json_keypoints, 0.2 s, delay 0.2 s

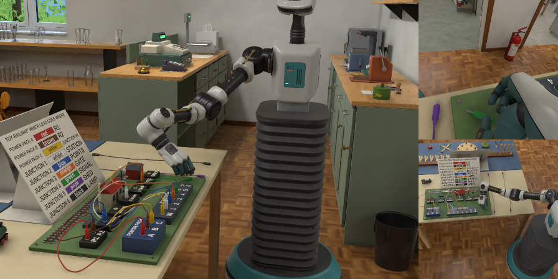R 522 -368 801, -34 26 -91, 61 80 0, 10, tips 18 29 106, 18 65 107, 6 43 74, -10 40 66, -21 39 59. Base. Camera 2232 41 1416, -95 -18 -26, -19 98 2
{"arm": {"points": [563.0, -398.5, 910.1, 513.4, -379.6, 801.5, 531.4, -355.9, 801.4], "thumb": [17.9, 29.2, 106.2], "index": [17.8, 64.6, 107.4], "middle": [6.4, 43.3, 74.2], "ring": [-9.7, 40.5, 65.7], "little": [-21.0, 39.4, 59.4]}, "base": [0.0, 0.0, 0.000]}

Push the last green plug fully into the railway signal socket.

{"arm": {"points": [559.9, -393.9, 874.7, 509.7, -376.0, 766.2, 527.3, -351.8, 766.2], "thumb": [17.8, 29.4, 106.2], "index": [17.8, 64.3, 107.2], "middle": [6.4, 43.4, 74.3], "ring": [-9.8, 40.5, 65.3], "little": [-21.6, 39.6, 59.1]}, "base": [-0.2, 0.0, 0.000]}
